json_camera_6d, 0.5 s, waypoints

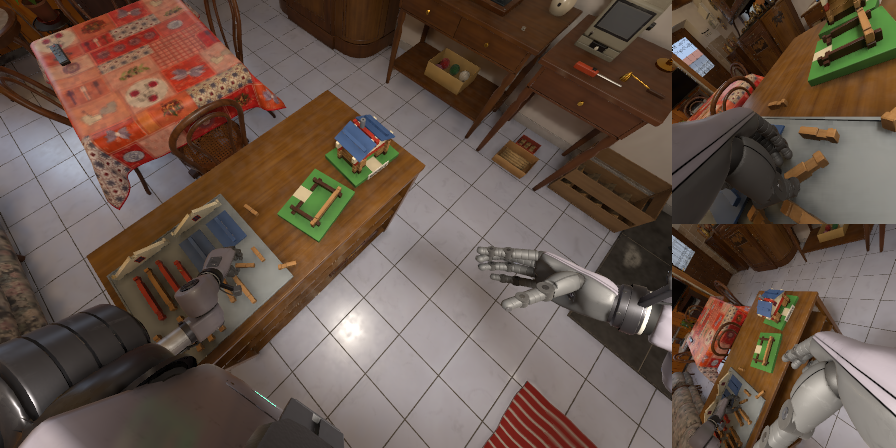R 270 89 405, -94 15 30, 18 -52 83, 96, tips 15 -12 123, 26 105 124, 5 106 125, -16 106 122, -40 102 103. L -327 133 798, -1 30 95, 4 95 -30, 24, tips 15 -27 124, 22 -66 125, 5 -66 125, -11 -40 66, -27 -38 59. Base. Head 30 69. Camera 838, 0 -36 -93
{"right": {"position": [0.270, 0.089, 0.405], "rotation": [-0.280, -0.840, -0.465, 0.181, -0.522, 0.833], "gripper": 0.096, "thumb": [0.015, -0.012, 0.123], "index": [0.026, 0.105, 0.124], "middle": [0.005, 0.106, 0.125], "ring": [-0.016, 0.106, 0.122], "little": [-0.040, 0.102, 0.103]}, "left": {"position": [-0.327, 0.133, 0.798], "rotation": [0.999, -0.038, 0.019, 0.042, 0.954, -0.298], "gripper": 0.024, "thumb": [0.015, -0.027, 0.124], "index": [0.022, -0.066, 0.125], "middle": [0.005, -0.066, 0.125], "ring": [-0.011, -0.040, 0.066], "little": [-0.027, -0.038, 0.059]}, "base": [0.000, 0.000, 0.000], "head": [0.521, 1.199]}

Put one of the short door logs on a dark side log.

{"right": {"position": [0.269, 0.088, 0.406], "rotation": [-0.280, -0.840, -0.465, 0.181, -0.522, 0.833], "gripper": 0.096, "thumb": [0.015, -0.012, 0.123], "index": [0.026, 0.105, 0.124], "middle": [0.005, 0.106, 0.125], "ring": [-0.016, 0.106, 0.122], "little": [-0.040, 0.102, 0.103]}, "left": {"position": [-0.325, 0.140, 0.818], "rotation": [0.999, -0.039, 0.019, 0.043, 0.953, -0.298], "gripper": 0.016, "thumb": [0.015, -0.031, 0.124], "index": [0.022, -0.062, 0.125], "middle": [0.005, -0.061, 0.125], "ring": [-0.011, -0.040, 0.066], "little": [-0.027, -0.038, 0.058]}, "base": [0.000, 0.000, 0.000], "head": [0.510, 1.198]}
